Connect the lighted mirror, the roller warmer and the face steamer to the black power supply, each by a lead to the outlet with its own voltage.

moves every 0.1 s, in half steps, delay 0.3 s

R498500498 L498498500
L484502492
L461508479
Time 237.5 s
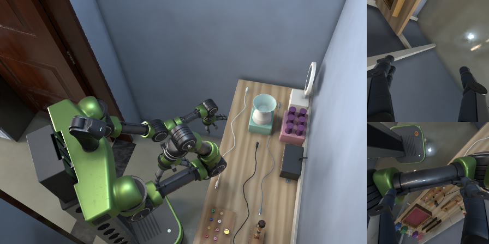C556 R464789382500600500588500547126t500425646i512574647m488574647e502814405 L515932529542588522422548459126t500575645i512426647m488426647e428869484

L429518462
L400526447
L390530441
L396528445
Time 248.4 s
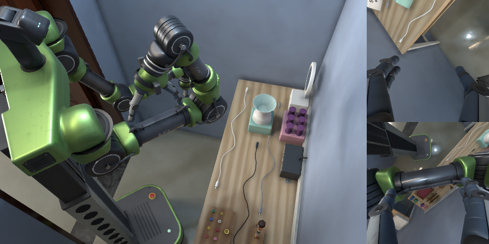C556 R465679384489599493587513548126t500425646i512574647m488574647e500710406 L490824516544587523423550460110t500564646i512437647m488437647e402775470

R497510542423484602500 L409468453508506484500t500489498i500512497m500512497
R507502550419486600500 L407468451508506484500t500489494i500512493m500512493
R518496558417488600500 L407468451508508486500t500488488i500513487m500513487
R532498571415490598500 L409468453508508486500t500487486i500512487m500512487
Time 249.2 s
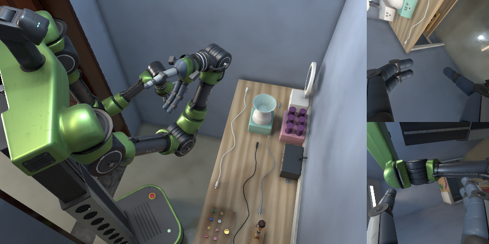C556 R467683399427519435518598509126t500425646i512574647m488574647e470756399 L465816503558577525429563469053t500536635i512467635m488467635e371781454

R582568628407494593500 L423472460508506488500t500495500i500505500m500505500
R586598634405494591500 L435476466506504488500t500497499i500502499m500502499
R586622638405494591500 L445482472504504490500t500490495i500508497m500508497
R580652634404494587500 L463488479t500496498i500503499m500503499
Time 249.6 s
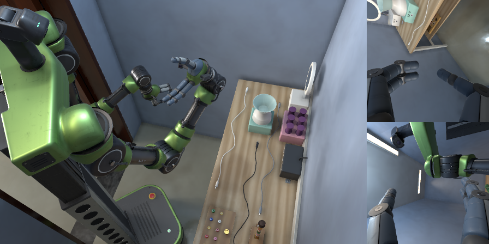C556 R475684412434460436475592468126t500425646i512574647m488574647e454770389 L453812497564572525433569473032t500525630i512476631m488476631e355779444

R572672626404496583500 Lt500491496i500507498m500507498
R557692614406496579500 L492496494t500503503i500498502m500498502
R545704601410496575500
R526716583412496571500
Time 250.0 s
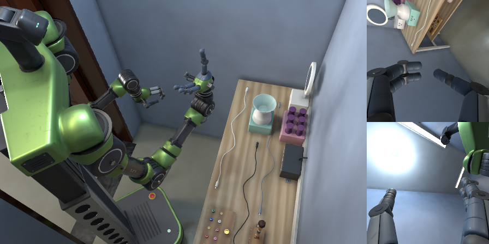C556 R491699436473407473441538429126t500425646i512574647m488574647e440778375 L443808492570567525437574477018t500517627i512482629m488482629e344775436

R508722568416494568500
R485726550416494564500 Lt500501500
R467728537418492562500
R445726522418490558500
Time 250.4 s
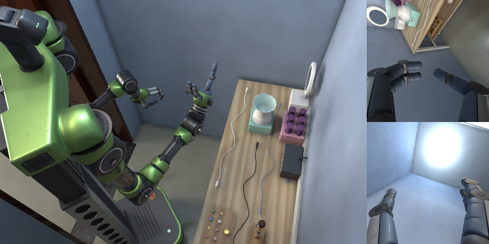C556 R500729454513403520440476424126t500425646i512574647m488574647e428781362 L442808491570567525437574477021t500519629i512481631m488481631e343775435

R424724508418486556500
R400718491417484552500
R379706477417480544500
R369674472416476516500
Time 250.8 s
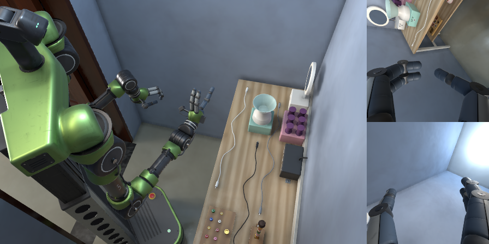C556 R498764463540430559458429443126t500425646i512574647m488574647e419781350 L442808491570567525437574477023t500520629i512481631m488481631e343775435

R369638474415468482500
R381600481418458446500
R396576489422450422500
R410564489425444406500
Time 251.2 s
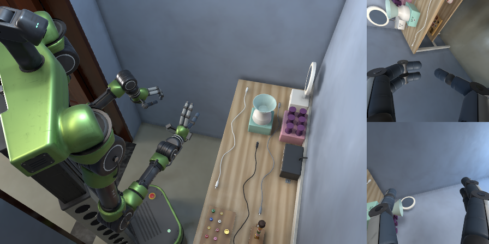C556 R485794462547467582481406473126t500425646i512574647m488574647e412779337 L442808491570567525437574477023t500520629i512481631m488481631e343775435

R420560486427442400500
R431560478429442398500
R443560472431444398500
R459556461433446400500
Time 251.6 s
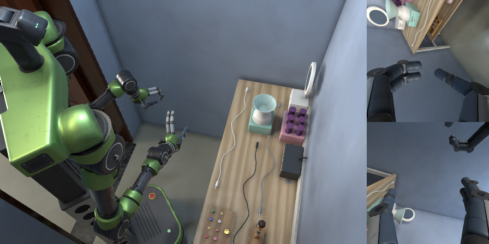C556 R464812459520500598452413510126t500425646i512574647m488574647e411777330 L442808491570567525437574477023t500520629i512481631m488481631e343775435

R473552455435450406500
R487542452444458418500
R497532458452468431500
R501520468469480455500
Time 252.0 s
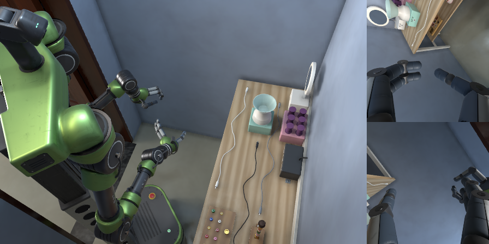C556 R454822456499532595412456514126t500425646i512574647m488574647e413776326 L442808491570567525437574477023t500520629i512481631m488481631e343775435

R501510482
R502504492
R500500498498500496500
R500500500
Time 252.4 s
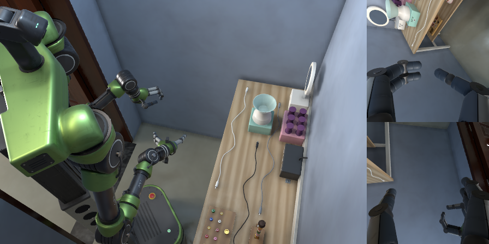C556 R453828449499556583400493503126t500425646i512574647m488574647e414775323 L442808491570567525437574477023t500520629i512481631m488481631e343775435

hold
hold
hold
B504502496
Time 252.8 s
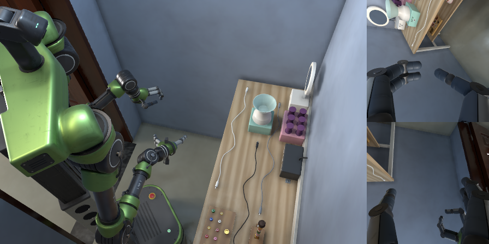C556 R453829448501560580400500501126t500425646i512574647m488574647e414774322 L442808491570567525437574477023t500520629i512481631m488481631e343775435

B511506490
B520512482
B528516474
B536520467
B544523460
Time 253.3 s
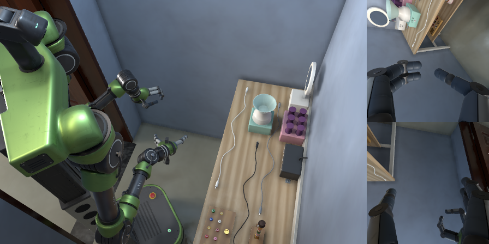C556 R454829448502560580400501502126t500425646i512574647m488574647e415775324 L443807491570567524437575478023t500520629i512481631m488481631e345775437

B550527455
B555529450
B559531446
B562532443
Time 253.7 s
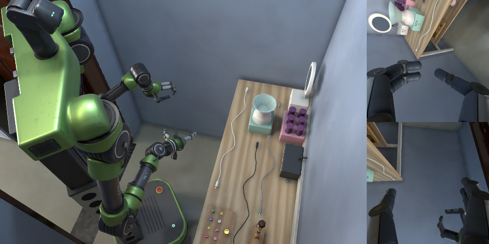C556 R468829455509560580401501511126t500425646i512574647m488574647e417775334 L461807499572567518435575484023t500520629i512481631m488481631e357775454

B564534441
B566534440
B566534440
B565533441
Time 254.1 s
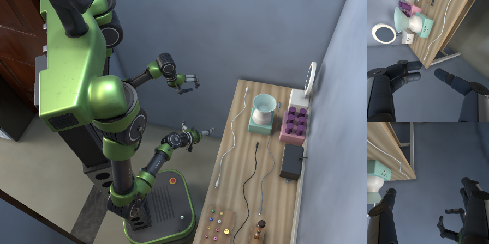C556 R491829462521560577403501526126t500425646i512574647m488574647e423775351 L491807507574567507434574493023t500520629i512481631m488481631e382775478

B561533444
B558531447
B553528451
B548525456
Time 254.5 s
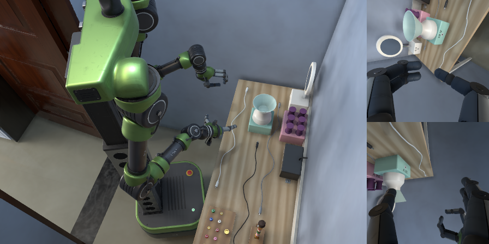C556 R519829467534560572409500542126t500425646i512574647m488574647e433775368 L527808512574567494433574505023t500520629i512481631m488481631e414775501

B541522462
B534519469
B526515476
B517510484
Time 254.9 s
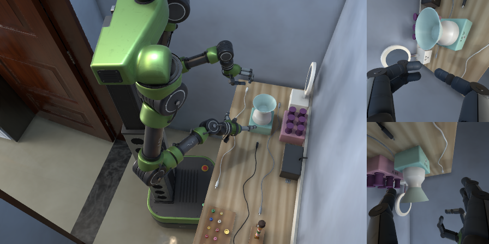C556 R543829467543560567416500554126t500425646i512574647m488574647e443775381 L557808510572567484434574514023t500520629i512481631m488481631e443775515

B509505491
hold
hold
hold
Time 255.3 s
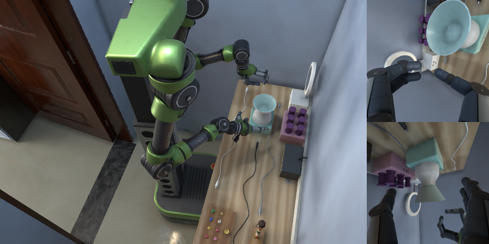C556 R555829466548560564420500560126t500425646i512574647m488574647e449774388 L571808508571567479436574519023t500520629i512481631m488481631e459775521

hold
hold
hold
hold
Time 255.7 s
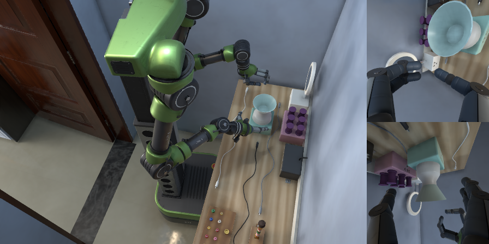C556 R555829465549560564420501561126t500425646i512574647m488574647e449774388 L572807507571567478436574519023t500520629i512481631m488481631e460775521

hold
hold
E503502
E521513
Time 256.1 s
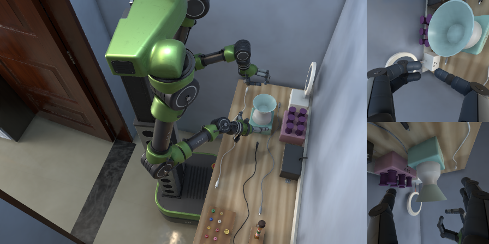C556 R556829465549560563420500561126t500425646i512574647m488574647e449775388 L572808507571567478436574519023t500520629i512481631m488481631e460775521

E552532
E583551
E601562
E596560
